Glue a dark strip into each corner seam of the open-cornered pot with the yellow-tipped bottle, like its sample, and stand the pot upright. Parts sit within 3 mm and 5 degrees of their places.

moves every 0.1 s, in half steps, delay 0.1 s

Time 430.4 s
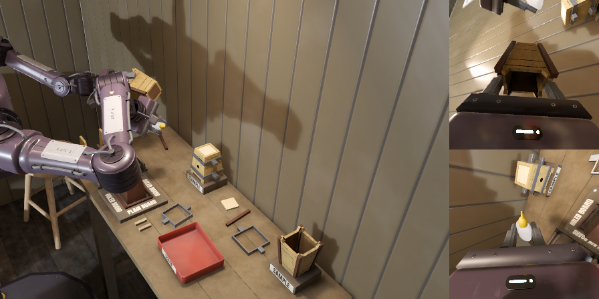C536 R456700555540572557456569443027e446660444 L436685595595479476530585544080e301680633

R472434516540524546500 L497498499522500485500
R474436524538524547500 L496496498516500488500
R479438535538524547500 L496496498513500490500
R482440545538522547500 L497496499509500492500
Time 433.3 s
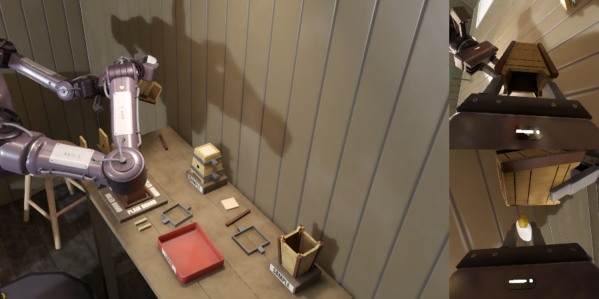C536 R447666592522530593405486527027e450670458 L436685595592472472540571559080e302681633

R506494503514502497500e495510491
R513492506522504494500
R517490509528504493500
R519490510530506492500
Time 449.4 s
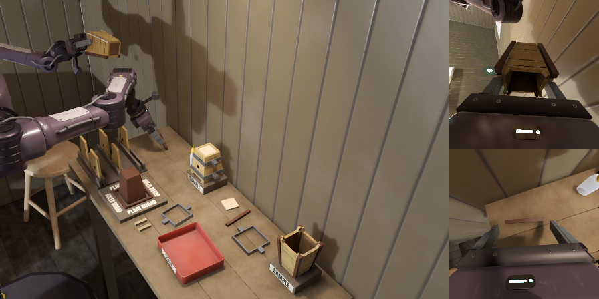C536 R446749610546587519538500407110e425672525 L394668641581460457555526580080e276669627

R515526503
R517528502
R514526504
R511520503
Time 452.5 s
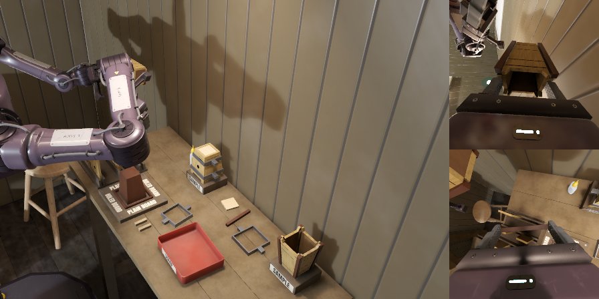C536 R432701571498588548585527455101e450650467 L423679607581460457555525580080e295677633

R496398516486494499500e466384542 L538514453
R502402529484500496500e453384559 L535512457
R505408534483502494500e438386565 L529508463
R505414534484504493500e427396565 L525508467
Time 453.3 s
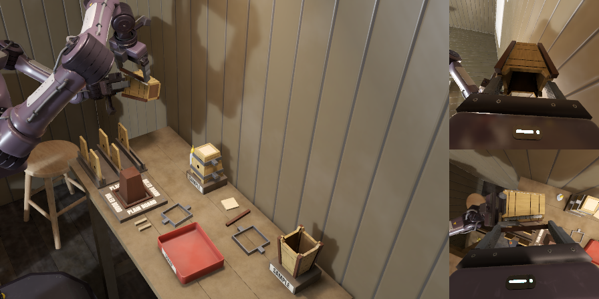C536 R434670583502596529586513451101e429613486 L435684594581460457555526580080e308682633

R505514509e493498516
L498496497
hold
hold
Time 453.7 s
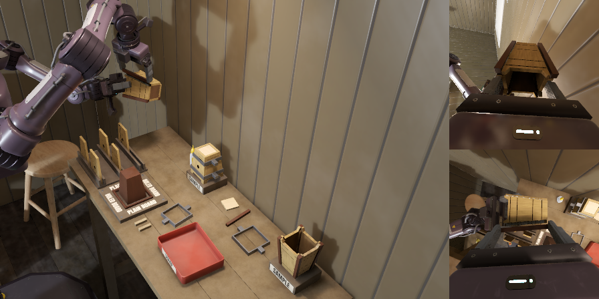C536 R435672585503596529586512451101e426611488 L435684594581460457555526580080e308682633

hold
hold
hold
hold
hold
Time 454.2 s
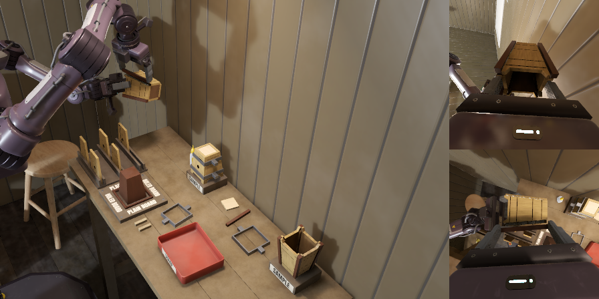C536 R435672585503596529586512451101e426611488 L435684594581460457555526580080e308682633

R501504497
R503510501498500501500
R504512502
R502512503500502500500
R502510503
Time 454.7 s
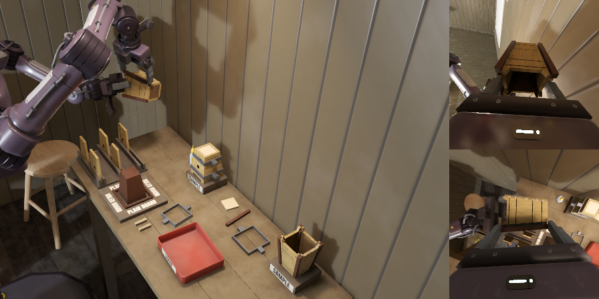C536 R436675586503596528586512450101e426612490 L435684594581460457555526580080e308682633

R501508502
hold
hold
hold
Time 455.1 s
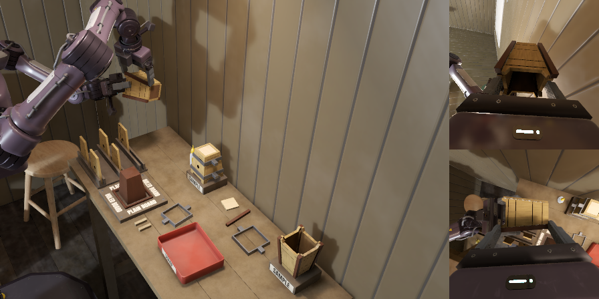C536 R436676587503596528586512450101e427613491 L435684594581460457554526580080e308682633

R498500497500500500510
hold
hold
hold
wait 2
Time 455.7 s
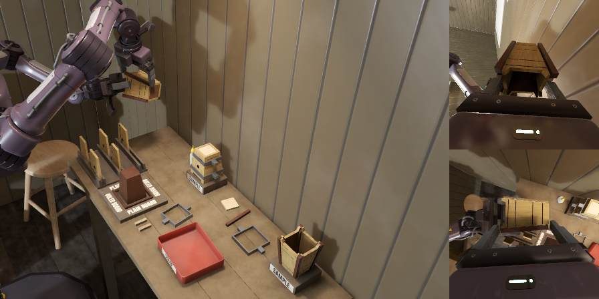C536 R436676587503596528586512450110e427613491 L435684594581460457555526580080e308682633

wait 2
R499482489
R499468482
R506464474501506497500
R520472466499516498500e487482482
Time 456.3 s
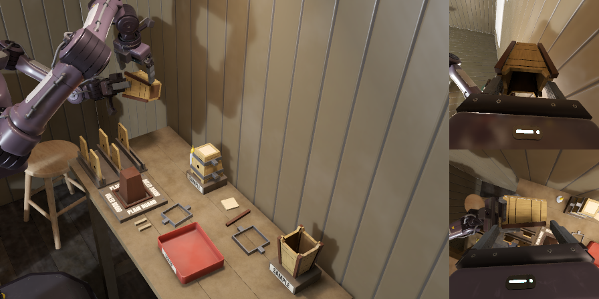C536 R436672585503596528585512449110e426611489 L435684594581460457555526580080e308682633

R540486457498528497500e487482477
R560498447498538492500e498492476
R575504439498546492500e503498477
R583506432498552492500e495490480
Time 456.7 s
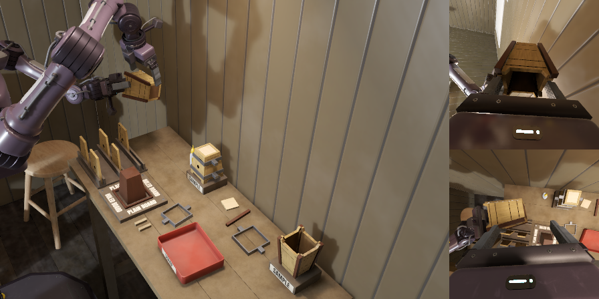C536 R449670574515596524568508427110e425608482 L435684594581460457555526580080e308683633

R584506429497554490500e494490485
R582510430496554489500
R580520431497552490500
R579532432497552490500
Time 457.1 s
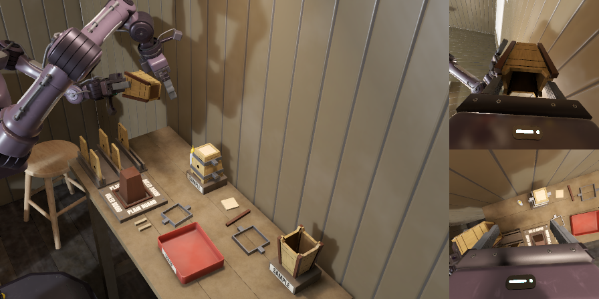C536 R465672560528595514538502407110e424607478 L435684594581460457555525580080e308682633

R575542434495550491500
R570552437496546493500
R562562444498542492500e524526509
R555570448498538492500e523528512
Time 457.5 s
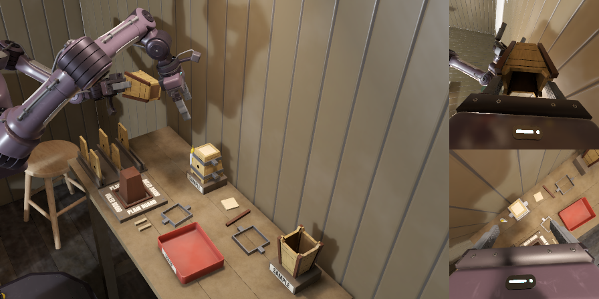C536 R482683547536593499501499400110e429611478 L435684594581460457555526580080e308682633

R549576453498534492500
R546580455499532494500
R544582456499530494500
R545584458499530494500
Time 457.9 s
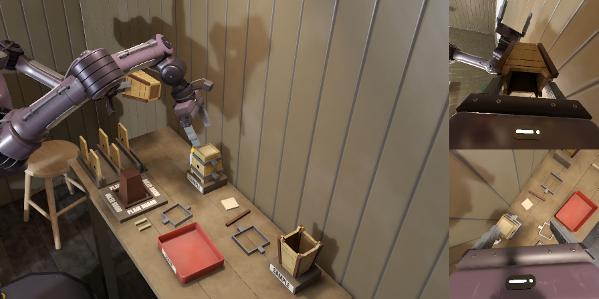C536 R493700537539591488475498403110e435618479 L435684594581460457555526580080e308683633

R545584458497532495500
R542582457497532495500
R542582457499530494500
R542582457499530494500
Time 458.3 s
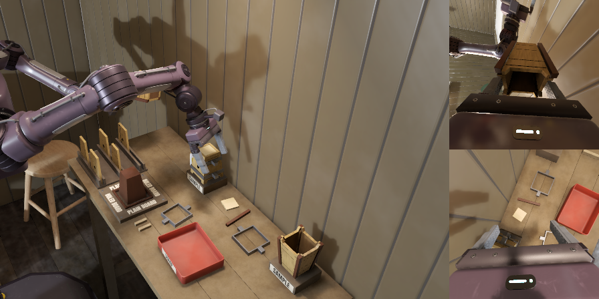C536 R505722527538589475450498414110e442632485 L435684594581460457555526580080e308682633

R542582457499530494500
R542580460499530494500e519584533
R538576462499526494500
R532572463500520496500
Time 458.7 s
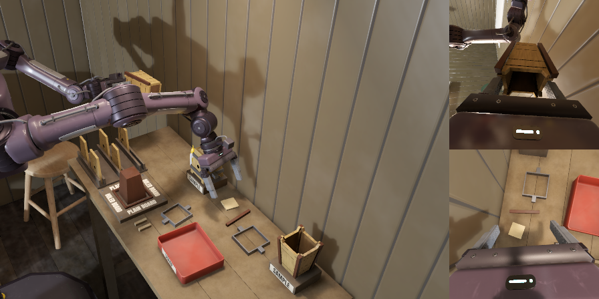C536 R515740518535587466431499427110e446649490 L436684594581460457555526580080e308682633

R524554473499512498500e503568517
R514536480499504498500e503556510
R505518488
hold
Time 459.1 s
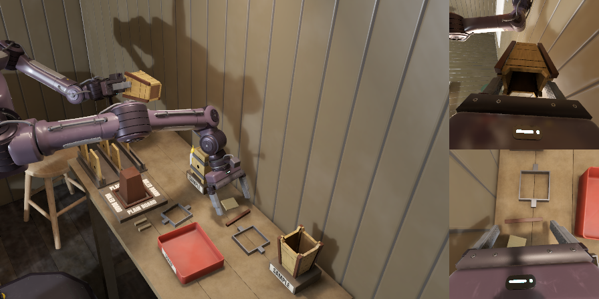C536 R519749514534587463428499431110e447658492 L436684594581460457555526580080e308682633

hold
R497496499
hold
hold
hold
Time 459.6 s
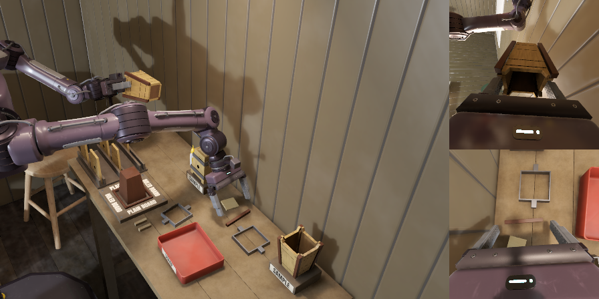C536 R519749514534587464428500431110e447658491 L436684594581460457555526580080e308682633

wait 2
R495498499
hold
R496496498500502500500
hold
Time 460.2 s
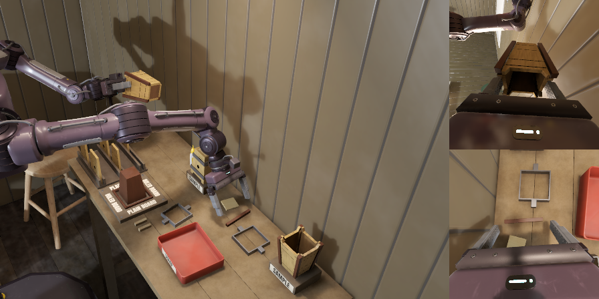C536 R519749514534587464428500431110e447658491 L435684594581460457555526580080e308682633

hold
R502510492
R507520489
R511526487
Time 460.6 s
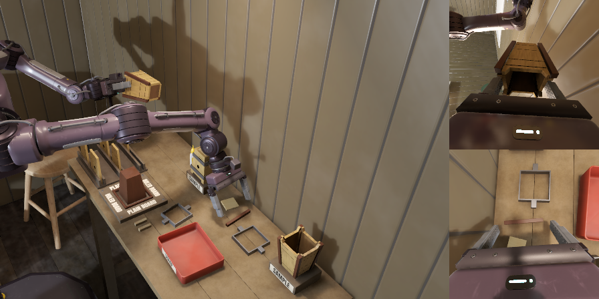C536 R520750514534586463427499432110e447659492 L435684594581460457555526580080e308682633

R513530486502500499500e499542510
R510528485
R505522485
R502510492
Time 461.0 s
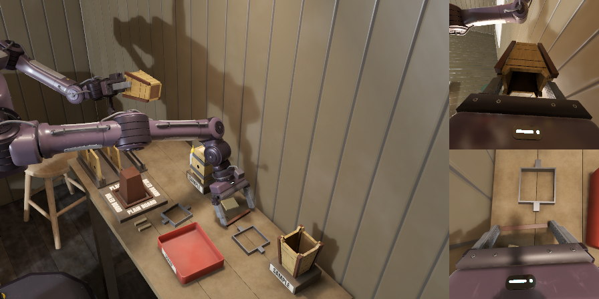C536 R523757511534587464427500432110e447666493 L436684594581460457555526580080e308682633

hold
hold
R496496498500500500480
hold
hold
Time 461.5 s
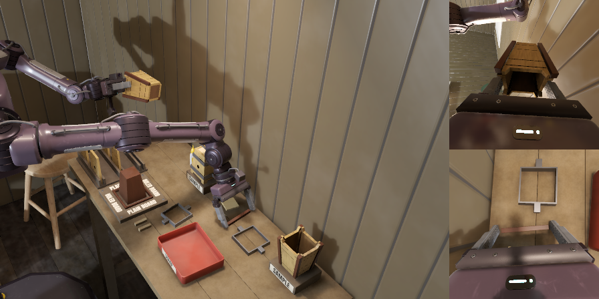C536 R523758511534587464427500432110e447667493 L435684594581460457555526580080e308682633

hold
hold
hold
R492482502 L496498498505500497500
R486460508 L496498498511500491500
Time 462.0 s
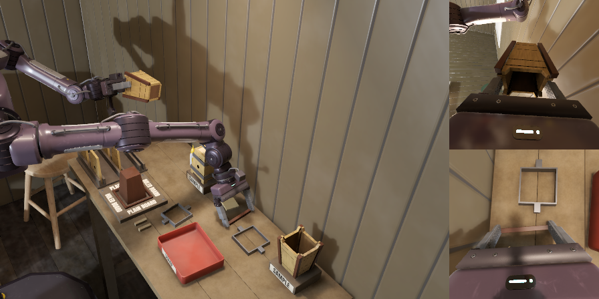C536 R523757511534587464427500432101e447666493 L435684594581460457555525580080e308682633

R475436517501494502500 L496496498516500488500
R465418523501486502500 L497496495520500486500
R455410530500478504500 L497496495523500484500
R451410535501472506500 L495498496526500481500
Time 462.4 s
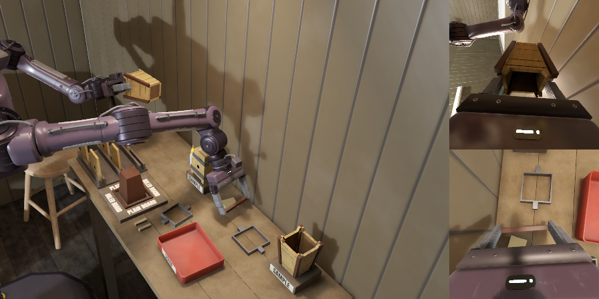C536 R518743516536587467433500426101e448652485 L435684593578460451556509582080e310682633

R451410539501468506500 L495498496529500479500
R449410540501468506500e487440482 L495498496534500478500
R449410540501468506500e481434490 L497498495537500476500
R449410540503470505500e477434492 L495498496536500475500
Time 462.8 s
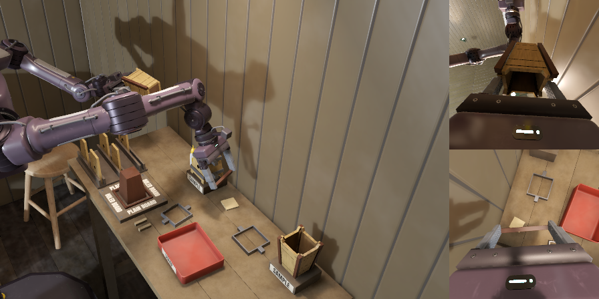C536 R507723525539589477452498412101e446637478 L435684593571461442555480581080e313680633

R449410540503470505500e470432496 L495498496536500475500
R448412539501468506500e469440499 L495500496536500475500
R448412539501468506500e464440502 L497500495534500476500
R447412540501468506500e465446504 L497498495534500476500
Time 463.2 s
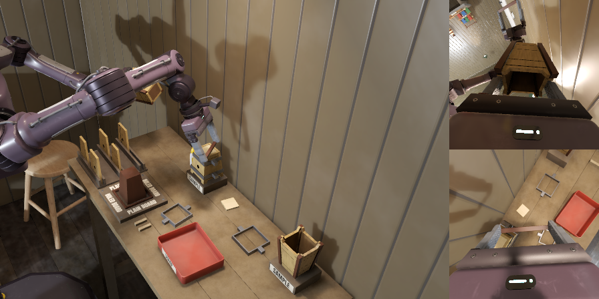C536 R496703534540591488475498403101e438622476 L434684592564466431548448571080e316677634

R446414542501468506500e469456502 L496500493537500476500
R441418545504466507500e462454506 L497502495537498476500
R435424548502462508500e462458506 L497500495534498476500
R431432553502458508500e470470508 L495500496534500476500
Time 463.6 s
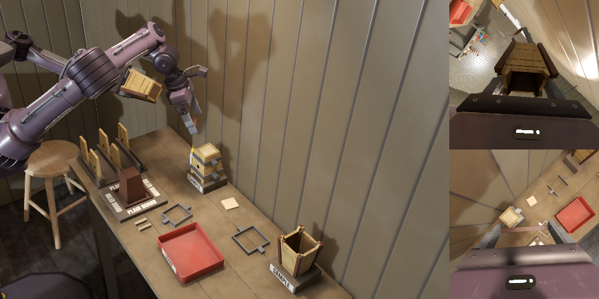C536 R485687543538593498497499400101e432614475 L434685591559474424538426555080e318673634

R424444557502454508500e477478508 L496500498534500478500
R420454562504452507500e481484511 L498502497529500481500
R415462565505450509500e485488513 L500500496525500483500
R412470564503448510500 L498500497522500485500
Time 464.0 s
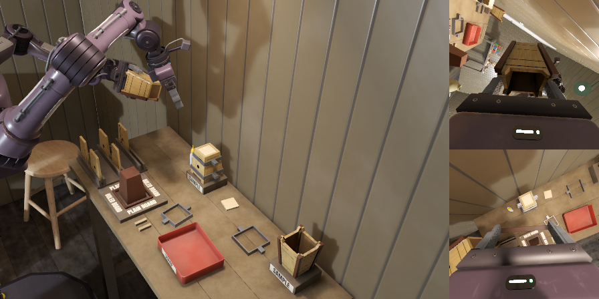C536 R469674556531594511532501405101e426608475 L434685591556484419524409535080e319667635

R410480565503446510500 L498500497516500488500
R409486566503446510500 L498500497511500491500
R413488561503448510500 L499498498507500496500
R422490556503454510500
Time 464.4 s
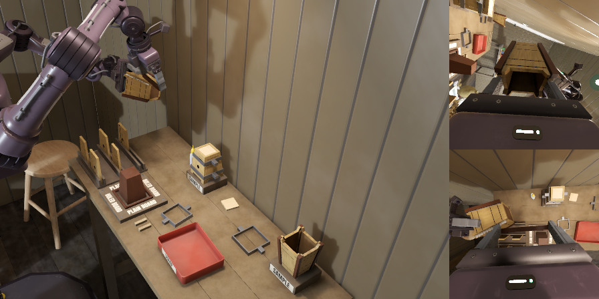C536 R447669572515596524570507429101e423606481 L434686591555490417515403521080e320663635

R439498546504464507500
R459508537503474505500
R479518528502486503500
R492522518501494502500
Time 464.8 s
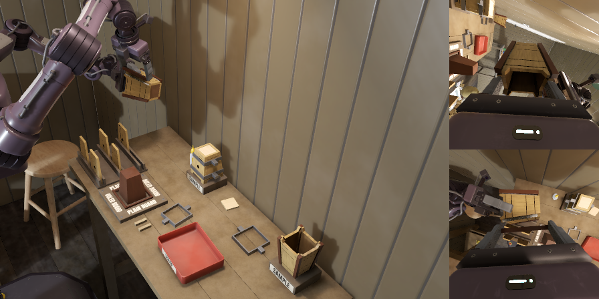C536 R435669582504596528585512448101e423607486 L433686591555491417515403521080e320663635

R499516507
hold
R500498496502500499500
hold
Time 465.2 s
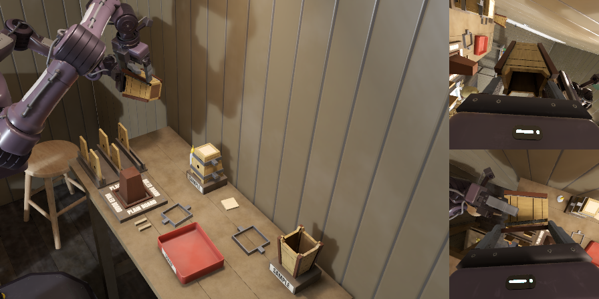C536 R435672585503596528586512450101e423609488 L434686591555490417515403521080e320663635

hold
hold
hold
hold
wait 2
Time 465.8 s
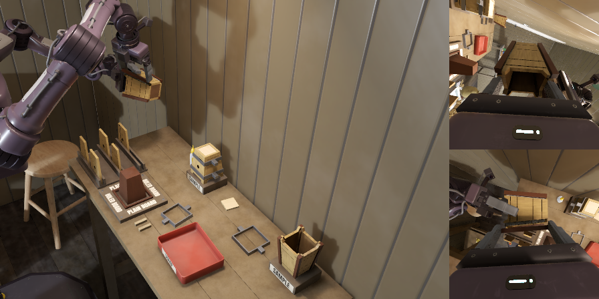C536 R435672585503596529586512451101e423609488 L433686591555490417515403521080e320663635

hold
R501500495
hold
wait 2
R502504499501498502500
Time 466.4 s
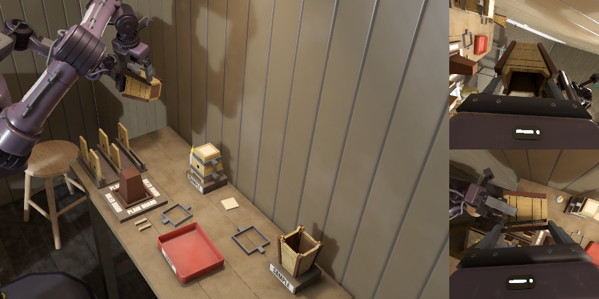C536 R435672585503596529586512451101e424609488 L434686591555490417515403521080e320663635

R506508503501496502500
R506510503
R505510504500498500500
R502510503
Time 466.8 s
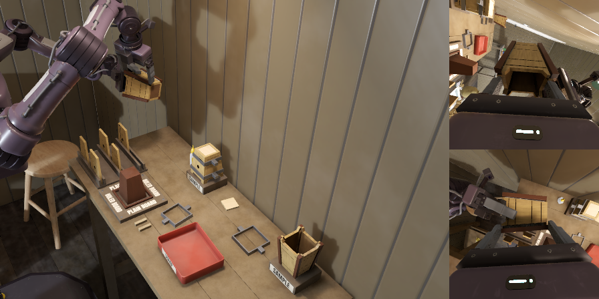C536 R436675587501596529587513452101e425610489 L434686591555491417515403521080e320663635

R501510502
hold
hold
L499496494
hold
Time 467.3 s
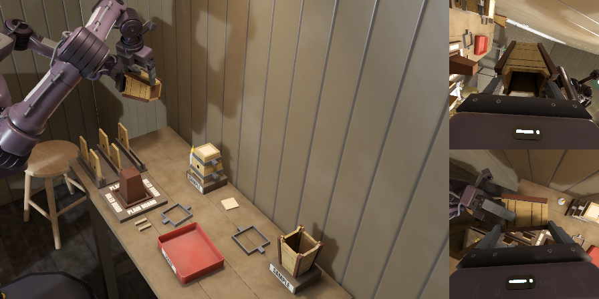C536 R437676587501596529587513453101e425611490 L434686591555491417515403521080e320663635

hold
R499500498500500500510
hold
hold
hold
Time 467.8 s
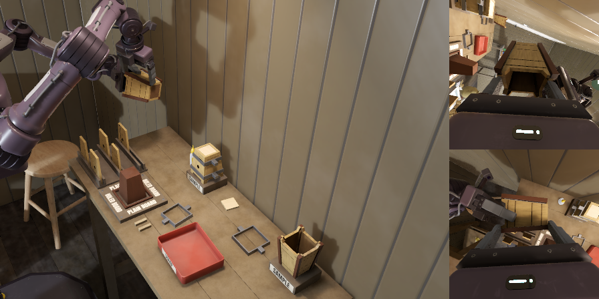C536 R437676587501596529587513453107e425611490 L433686591555490417515403521080e320663635

hold
hold
hold
hold
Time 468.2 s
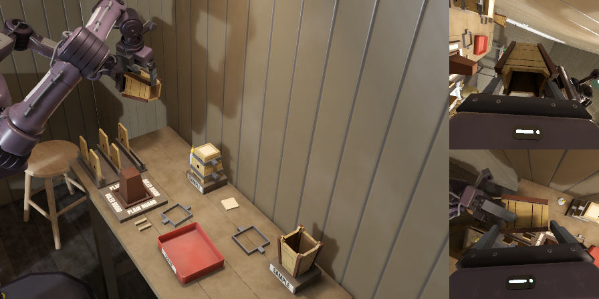C536 R437676587501596529587513453110e425611490 L434686591555490417515403521080e320663635

R497484490
R498468480
R504466468502502499500
R516476456501506497500
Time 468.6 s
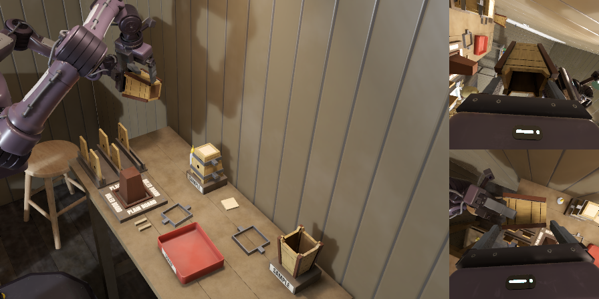C536 R437671584502596529587513452110e424609487 L433686591555490417515403521080e320663635

R534494442501508495500
R549508428501512490500
R556518417501514490500
R557518414501514490500
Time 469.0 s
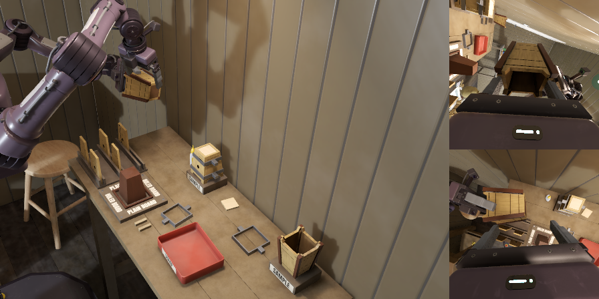C536 R445672572509595530584509446110e427609477 L434686591555491417515403521080e320663635

R559518413501514490500e512510436
R560518415499514489500
R556516420499514489500
R551516427501512490500
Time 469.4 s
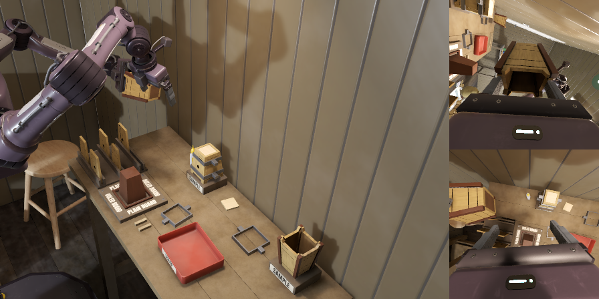C536 R459676554519594529578503438110e430612461 L434686591555491417515403521080e320663635

R537510444501508493500
R524506461500506496500
R510502481
hold
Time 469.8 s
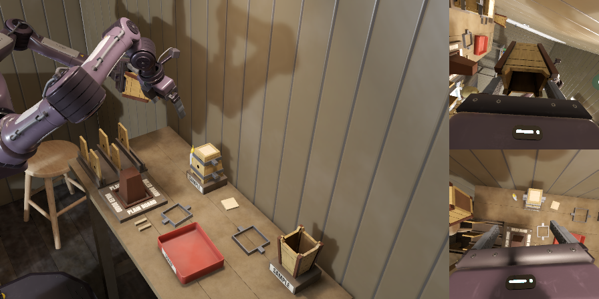C536 R466679543525593528575500433110e431616450 L434686591555491417515403521080e320663635

hold
hold
hold
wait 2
R498498501
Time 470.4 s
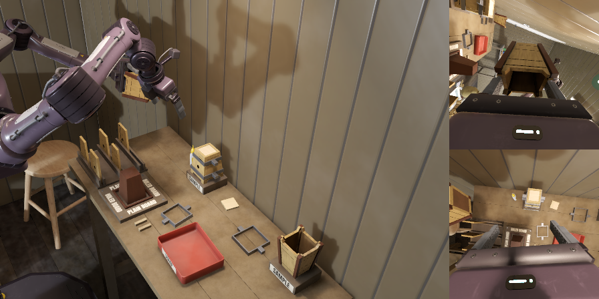C536 R466679543525593528574500433110e431616450 L434686591555491417515403521080e320663635

hold
hold
hold
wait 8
L502504499497494506500
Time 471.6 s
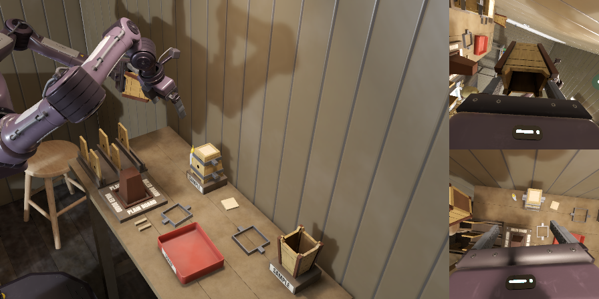C536 R466679543525593528574500433110e431616451 L434686591555491417515403521080e320663635

L508510498492486514500
L514518497489476525500
L519528496485468534500
L521534497483462539500
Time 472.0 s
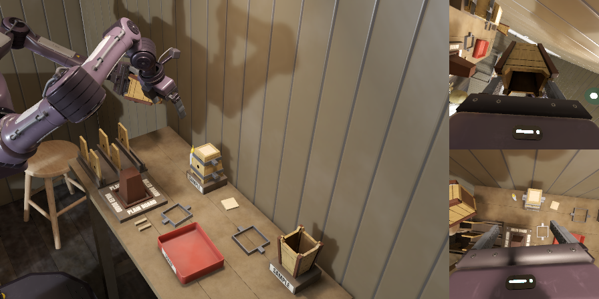C536 R466679543525593528574500433110e431616451 L436689591567494426525408530080e317662635

L524540498481460543500
L524540498480458546500e497482499
L522540499480458546500
L522542499482458545500
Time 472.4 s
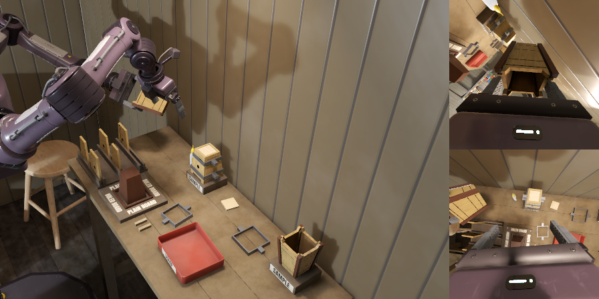C536 R466679543525593528574500433110e431616451 L442698591586511450541426554080e313659635

L521542500482458545500
L518542499479458544500
L516542500479458544500
L515542498480458546500
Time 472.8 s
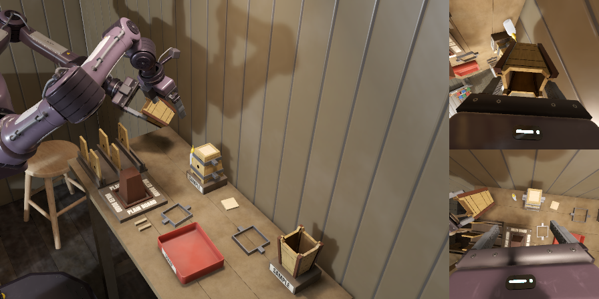C536 R466678543525593528574500433110e431616451 L447708591590536475541452577080e317655635

L514542497480458546500
L513542495480458546500
L511542496480458546500e590472465
L510542497480456546500
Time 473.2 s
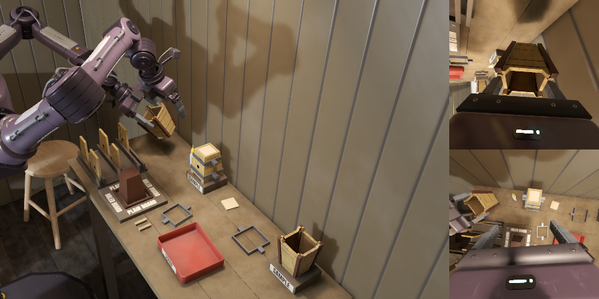C536 R466679543525593528574500433110e431616451 L451720590574567495524480595080e337648629

L508542493482458545500
L505540493483460542500
L504538495482464538500
L504538495488474528500
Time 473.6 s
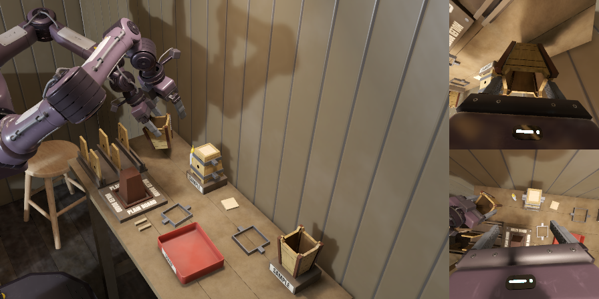C536 R467679543525593528574500433110e431616451 L453728589552585503500496600080e351647621

R496498500 L505536497493484516500
L503536501496492509500
L504536502
L505534501
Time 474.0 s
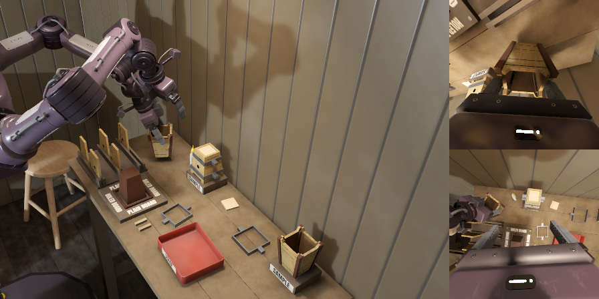C536 R467679543525593528574500433110e431616451 L455736588541591504490501599080e360651615

L504528500
L500516500
L498504501500500500530
hold
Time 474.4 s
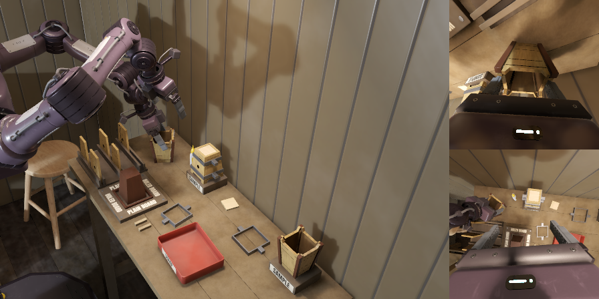C536 R467679543525593528574500433110e431616451 L456742589541591504490501599080e362654614

hold
hold
hold
hold
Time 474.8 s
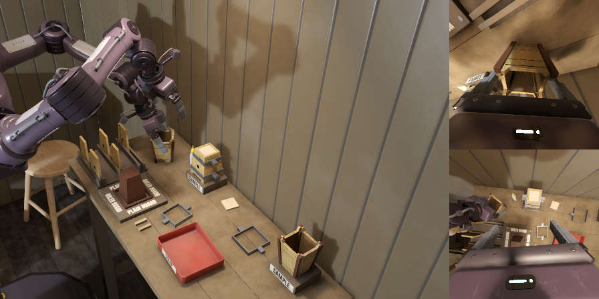C536 R466679543525593528574500433110e431616451 L456742589541591504490501599110e362655614

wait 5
L495498503
hold
L495498503
hold
